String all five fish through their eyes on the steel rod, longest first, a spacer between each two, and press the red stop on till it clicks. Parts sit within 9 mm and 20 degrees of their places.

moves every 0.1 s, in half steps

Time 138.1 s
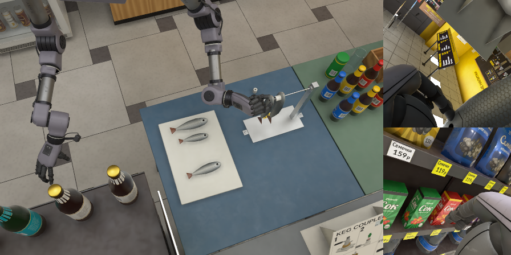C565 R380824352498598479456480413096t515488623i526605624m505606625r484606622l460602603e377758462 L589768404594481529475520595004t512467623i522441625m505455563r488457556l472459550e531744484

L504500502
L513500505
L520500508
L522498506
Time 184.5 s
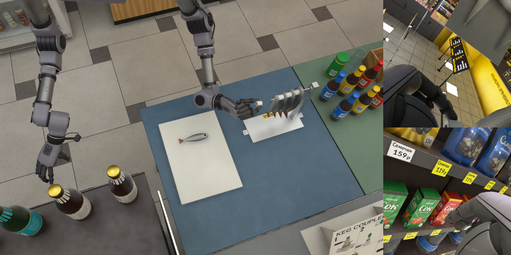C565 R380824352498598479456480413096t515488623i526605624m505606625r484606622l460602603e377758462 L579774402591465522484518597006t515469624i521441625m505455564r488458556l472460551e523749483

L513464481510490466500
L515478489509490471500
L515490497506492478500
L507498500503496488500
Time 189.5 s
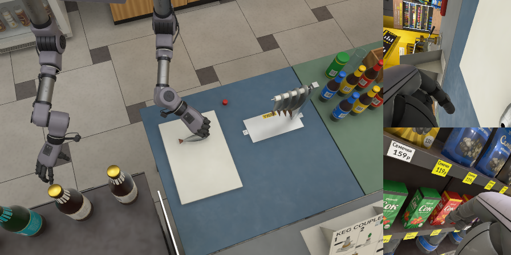C565 R380824352498598479456480413096t515488623i526605624m505606625r484606622l460602603e377758462 L531812393567573514463516592022t515480624i523428625m505457574r489460566l473462559e488757487

L483536500492502530500
L496528501494502522500
L500516500497500512500
L500506500499500506500
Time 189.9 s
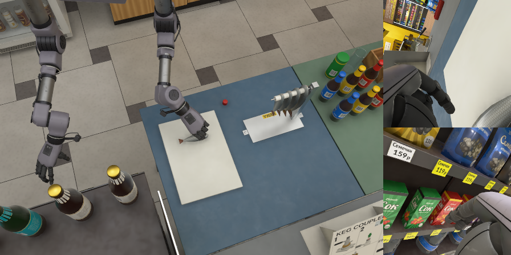C565 R380825352498598479456480413096t515488623i526605624m505606625r484606622l460602603e377758462 L528818393554584510461514591022t515480624i523428625m505457574r489460566l473462559e490757488

hold
hold
L508524501499500498500
L516548501t500496500i500504500
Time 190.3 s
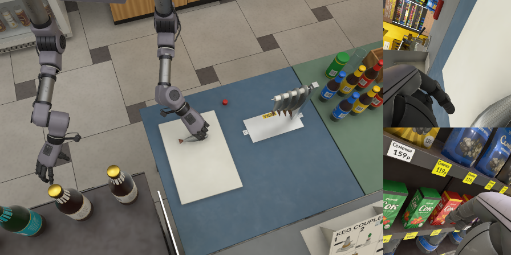C565 R380824352498598479456480413096t515488623i526605624m505606625r484606622l460602603e377758462 L528819393553584510461514591022t515480624i523428625m505457574r489460566l473462559e490757488

L516550501
L511538502i500504500
L506520501t500497500i500504500
Lt500497500i500504500
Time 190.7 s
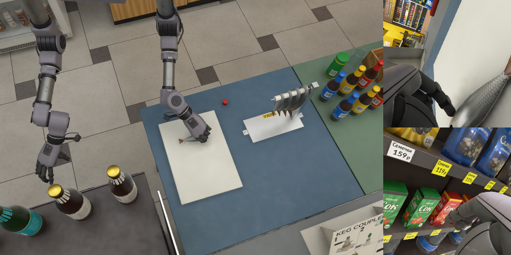C565 R380824352498598479456480413096t515488623i526605624m505606625r484606622l460602603e377758462 L531828394554584510461514591016t515476624i522432625m505457574r489460566l473462559e493757485

Li499504500
Lt501497500i500504500
Lt501497500i500504500
Lt501496500i500504500
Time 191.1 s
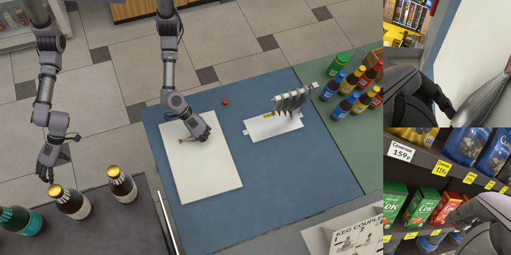C565 R380825352498598479456480413096t515488623i526605624m505606625r484606622l460602603e377758462 L531829394553584510461514591012t515474624i522437625m505457574r489460566l473462559e493757485

Li500504500
Lt500496500i499505500
Lt501500500i500501500
L500500500t501491498i499509497m500500499r500500499l500500499
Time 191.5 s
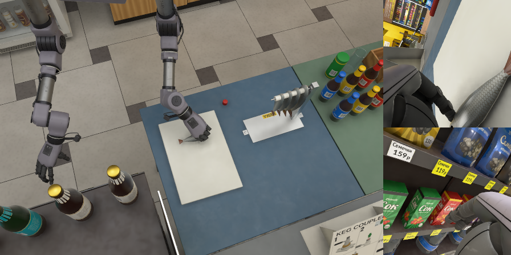C565 R380824352498598479456480413096t515488623i526605624m505606625r484606622l460602603e377758462 L531828394553584509461514591008t514472624i522440626m505457574r489460566l473462559e493757485

L500496500500500497500t502483495i499516493m500500497r500500497l500500497
L500484500503500490500t502487496i499512495
L502472499504500482500t502489497i499510496m500500497r500500497
L510460500509498474500m500500497r500500497l500500498
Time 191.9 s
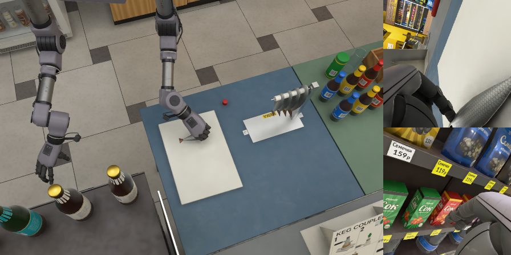C565 R380824352498598479456480413096t515488623i526605624m505606625r484606622l460602603e377758462 L531825394559580511463515591006t514470624i521441625m505457571r489460563l473462557e491758485

L518450502509498469500m500500497l500500498
L526448501509498464500t502489497i499511496m500500497r500500497l500500498
L532448504510498463500t502490498i499510497m500500497r500499497l500500498
L538448502510498463500t503487497i499513496m500500497l500499498
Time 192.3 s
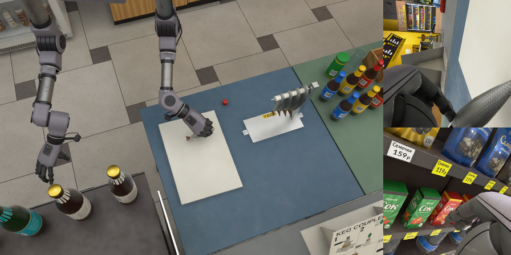C565 R380824352498598479456480413096t515488623i526605624m505606625r484606622l460602603e377758462 L537813394577561517465518592006t514470624i521441625m505457567r489460559l473462554e491758484

L541448502510498463500t503490498i499510497m500500497r500499497l500499498
L545450505510498463500m500500497r500499498l500499498
L547450503510498463500m500499498r500499498
L548450505510498463500r500499499l500499499
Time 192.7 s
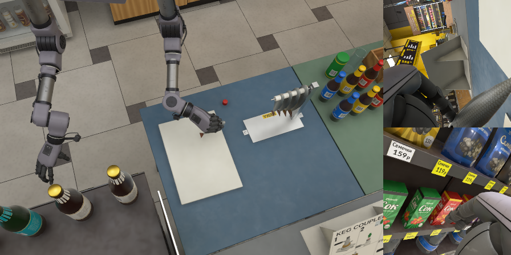C565 R380825352498598479456480413096t515488623i526605624m505606625r484606622l460602603e377758462 L548801395590536522469519593006t514470624i521441626m505456563r488458557l473461552e497757483

L548450505509498464500
L551450505510498463500
L550452504510498463500
L550452504509498464500
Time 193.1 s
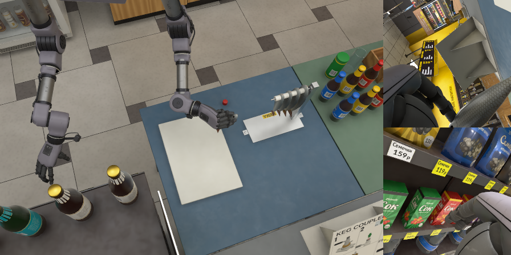C565 R380824352498598479456480413096t515488623i526605624m505606625r484606622l460602603e377758462 L559789397596509525474520594006t515470624i521441626m505456563r488458556l472461551e505756481

L549454507510498466500
L552454507510498463500
L550458508510498463500
L549460507509498464500
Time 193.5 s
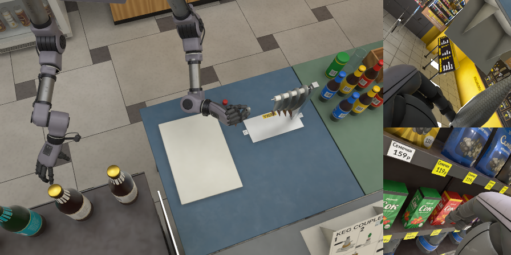C565 R380824352498598479456480412096t515488623i526605624m505606625r484606622l460602603e377758462 L570778398595480526478520596006t515470624i521441626m505456563r488458556l472461551e515753480

L547462508510496466500
L546468506510496466500
L545474507510498466500
L535484507509500471500
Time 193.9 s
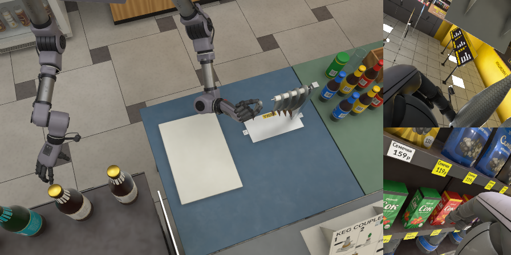C565 R380824352498598479456480413096t515488623i526605624m505606625r484606622l460602603e377758462 L579770400585454525481518596006t515470624i521441626m505456563r488458556l472461551e523750477

L522494506508500480500m500499499r500499500l500499499
L511498505505498489500
hold
hold
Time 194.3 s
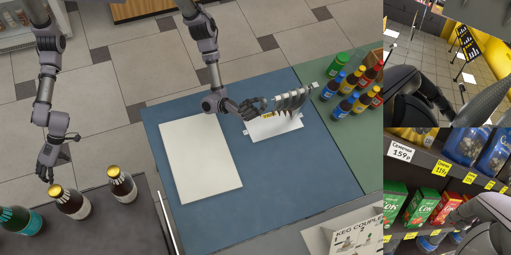C565 R380824352498598479456480413096t515488623i526605624m505606625r484606622l460602603e377758462 L582768401580445524482516597007t515470624i521441626m505455562r488457556l472460550e526749475

hold
L510502503497502507500
L520502508495502511500
L523502508496502508500
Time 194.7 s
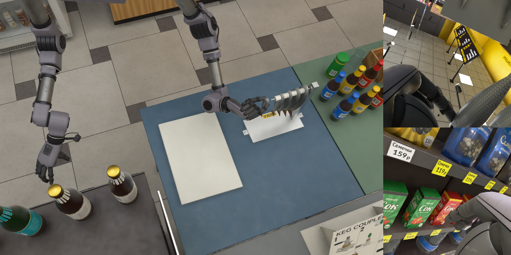C565 R380825352498598479456480413096t515488623i526605624m505606625r484606622l460602603e377758462 L585769402583450524482517597007t515470624i521441626m505455562r488457556l472460550e527748476

L519500506
L516500506
L516500506
L510500503
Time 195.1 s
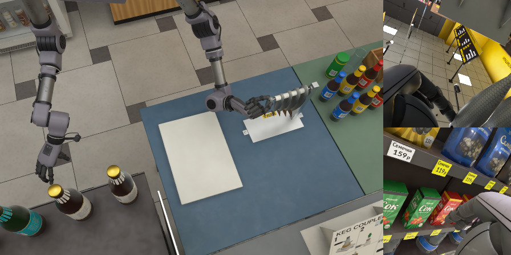C565 R380824352498598479456480413096t515488623i526605624m505606625r484606622l460602603e377758462 L589769403583450524482518597007t515470624i521441626m505455562r488457556l472460550e529747476

L503500500
hold
hold
L510500503
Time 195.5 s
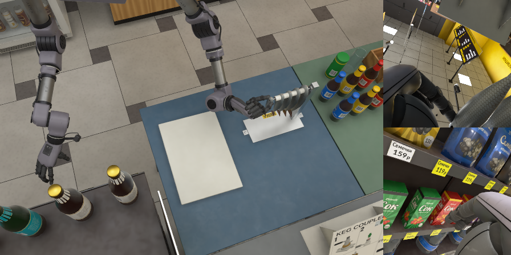C565 R380824352498598479456480413096t515488623i526605624m505606625r484606622l460602603e377758462 L589769403583450524482518597007t515470624i521441626m505455562r488457556l472460550e529747476

L519500506
L525498507
L522500506t501492498i499508497
L516500506t501497499i500503499
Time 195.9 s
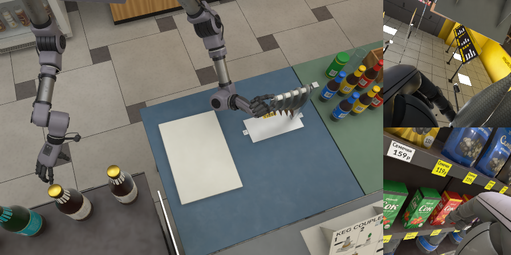C565 R380824352498598479456480413096t515488623i526605624m505606625r484606622l460602603e377758462 L594769405583450524482518597007t514470624i521441626m505455562r488457556l472460550e531746476

L508500504t500501500i500499500
hold
Lt500501500i500499500
Lt500501500i500499500
Lt500503500i500497500
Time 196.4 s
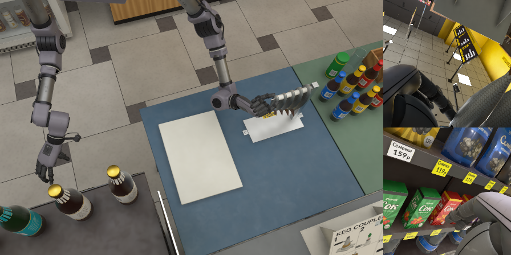C565 R380824352498598479456480413096t515488623i526605624m505606625r484606622l460602603e377758462 L594769405583450524482518597010t514472624i522439626m505455562r488457556l472460550e531745476

Lt501507500i501491500m500501503r500501503l500501502
Lt501510500i501489500m500501506r500502506l501502505
L496502498498498504500i501490500r500503507l501502506
L488506494494496512500t500504500m500500506r500502506l500502506
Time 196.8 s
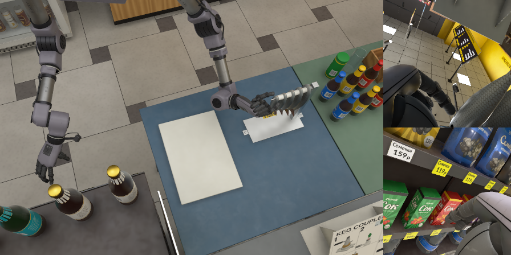C565 R380825352498598479456480413096t515488623i526605624m505606625r484606622l460602603e377758462 L594769405584451525481518597024t515481624i523428626m505456567r489459561l473462555e531745476

L480516492490496520500t500501500i500498500m500500506r500501504l500501504
L478528494487496527500t500499500m500501505
L479540495487496529500m500501503r500500502l500500501
L481548501486498532500r500500501l500500501
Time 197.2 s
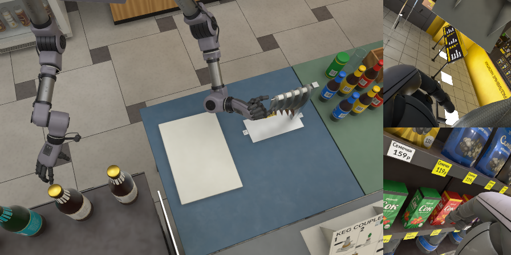C565 R380825352498598479456480413096t515488623i526605624m505606625r484606622l460602603e377758462 L591774404589467531476522594025t515481624i523426626m505456573r489460565l473463559e526748476

L481552508486500532500m500500501
L481554518487502534500
L476554525488502535500
L471550531487504534500
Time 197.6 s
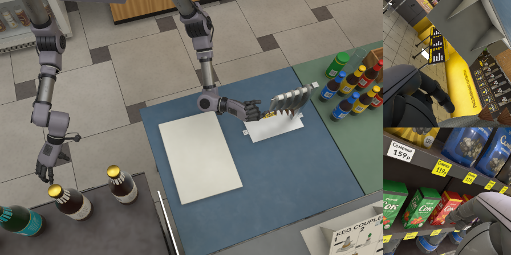C565 R380824352498598479456480413096t515488623i526605624m505606625r484606622l460602603e377758462 L587787406594493533470525592024t515481624i523426626m505457574r489460566l473463559e521750480

L464548536487504534500
L462542540490504534500
L457538543490504534500
L452536547490504534500
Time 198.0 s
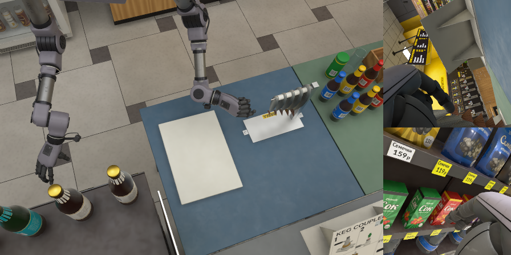C565 R380824352498598479456480412096t515488623i526605624m505606625r484606622l460602603e377758462 L577799416593524529466524591024t515481624i523426626m505457574r489460566l473463559e518749492

L451534548490504534500
L449532549490504534500
L449530549490504534500
L451530548490502534500
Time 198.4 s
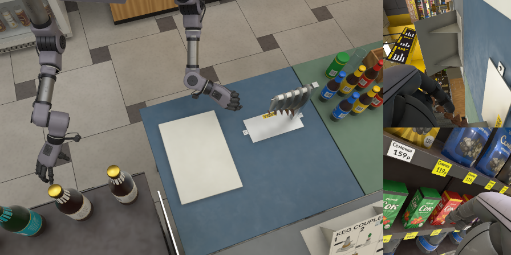C565 R380825352498598479456480412096t515488623i526605624m505606625r484606622l460602603e377758462 L565807426584549523463522590024t515481624i523426626m505457574r489460566l473463559e514745506

L456528542490502534500
L461530538490500534500
L469530532490500534500
L477532526490500534500
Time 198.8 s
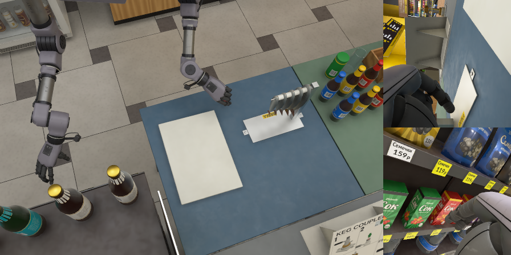C565 R380825352498598479456480412096t515488623i526605624m505606625r484606622l460602603e377758462 L556815434568571518458518589024t515481624i523426626m505457574r489460566l473463559e513740515

L488530521491498531500
L497524512493498527500
L501516504496498518500
hold
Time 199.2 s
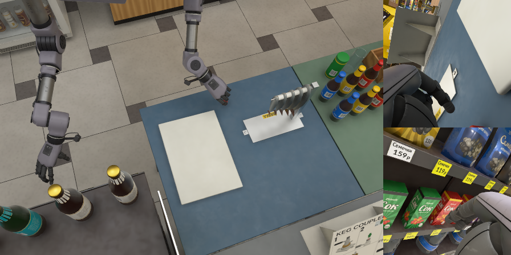C565 R380825352498598479456480413096t515488623i526605624m505606625r484606622l460602603e377758462 L554821437553584514453515587024t515481624i523426626m505457574r489460566l473463559e516737518

hold
hold
hold
L508526504t500497500i500504500
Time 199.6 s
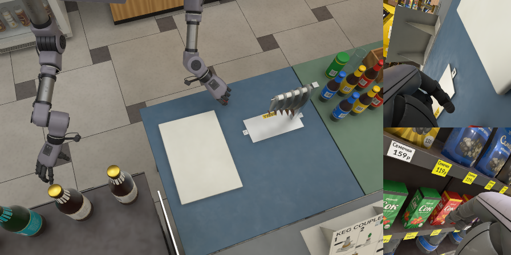C565 R380824352498598479456480413096t515488623i526605624m505606625r484606622l460602603e377758462 L554821437552584514453514587024t515481624i523426626m505457574r489460566l473463559e516737518

L515548507t500495500i500506500
L515548504i500506500
L511536502t500496500i500506500
L504520502t500496500i500506500
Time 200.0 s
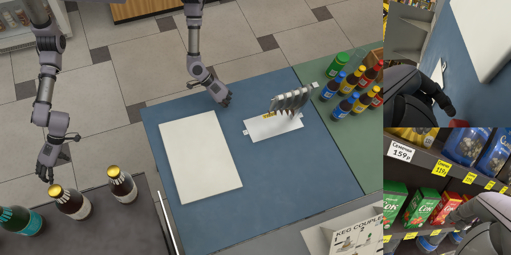C565 R380824352498598479456480413096t515488623i526605624m505606625r484606622l460602603e377758462 L557830438553584514453514587016t515476624i522433626m505457574r489460566l473463559e515740513

L501506502501500502500i500506500
Lt500496500i500506500
Lt500496500i500507499
Lt500499500i500503499
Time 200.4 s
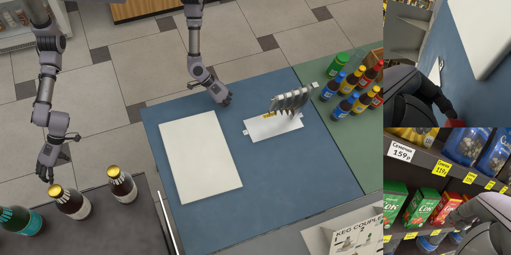C565 R380824352498598479456480413096t515488623i526605624m505606625r484606622l460602603e377758462 L557831438552584515453514587011t515473624i522438626m505457574r489460566l473463559e516740513

Lt500495499i499506498m500500499r500500499l500500499
Lt501490498i499509497m500500497r500500497l500500498
Lt501488497i499511496l500500497
L500498500500500497500t502488497m500500497r500500497
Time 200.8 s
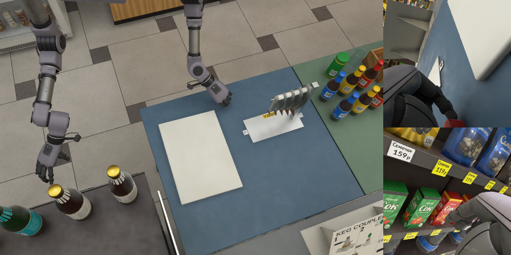C565 R380824352498598479456480413096t515488623i526605624m505606625r484606622l460602603e377758462 L557831438552584515453514587009t514472624i522440626m505457572r489460564l473463558e516740513

L500488497503500490500t502487497i499512496m500500497r500500497l500500498
L501476494506502484500m500500497l500500498
L503462488510502476500m500500497r500500497l500500498
L506454481514502468500
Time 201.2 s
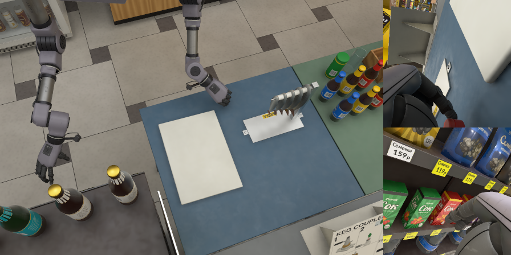C565 R380825352498598479456480413096t515488623i526605624m505606625r484606622l460602603e377758462 L558825437562576518456515588008t514472624i522440626m505456568r489460560l473463555e514741513

L510452473513502466500t503488497m500500497r500499497l500499498
L514450468512500465500
L517450466510500463500
L516452464510500463500m500500497r500499498l500499498
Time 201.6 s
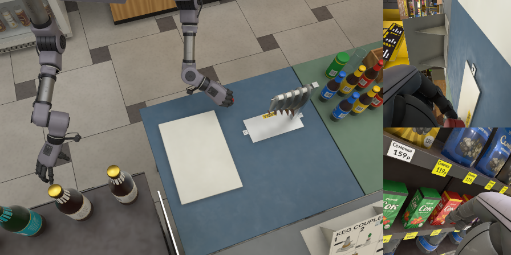C565 R380825352498598479456480413096t515488623i526605624m505606625r484606622l460602603e377758462 L561815431577559523460518590008t514472624i522440626m505456566r488459558l473462553e512745508

L518452463510500463500
L518454460509500464500
L520452459509500464500m500499499r500499499l500499499
L521450458510500463500
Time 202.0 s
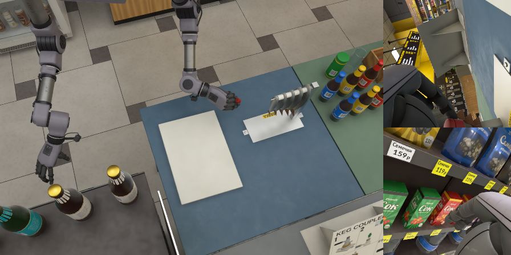C565 R380824352498598479456480413096t515488623i526605624m505606625r484606622l460602603e377758462 L566802422591531527466522592008t514472624i522440626m505456563r488458556l472461551e512749500

L522450459510500463500
L521450460512500465500
L521448460512498465500
L521448460510498466500
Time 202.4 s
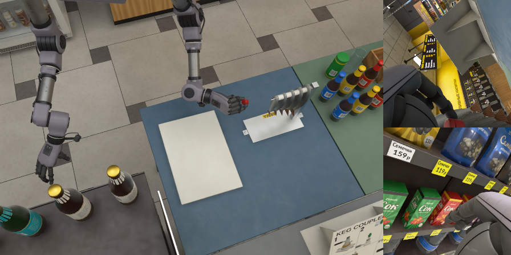C565 R380824352498598479456480413096t515488623i526605624m505606625r484606622l460602603e377758462 L571790413596502529471522593009t514472624i522440626m505455563r488457555l472460551e514751491

L524448461509500464500
L523450464512500465500
L526448464513500463500
L525454467512500465500
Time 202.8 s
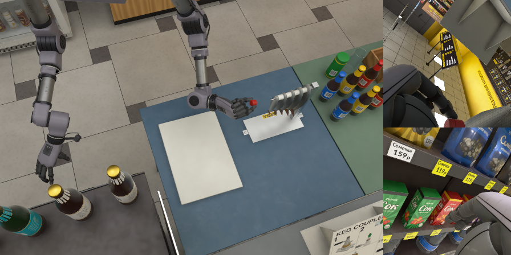C565 R380824352498598479456480413096t515488623i526605624m505606625r484606622l460602603e377758462 L576777405592474528477521595009t514472624i522440626m505455563r488457555l472460551e519751482

L527460473513500466500
L526468481514498468500
L523480491510498473500
L518490497508500480500
